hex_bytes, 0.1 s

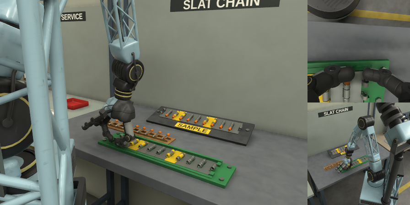R -140 368 794, -20 98 7, -82 -21 53, 12, tips 0 -19 158, 30 125 157, 0 17 161, -30 125 157. Camera 394, 1 26 96, 100 -2 0

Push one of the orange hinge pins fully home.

7EF8297977FF7FC80FE91800800800800800800800800800800800800
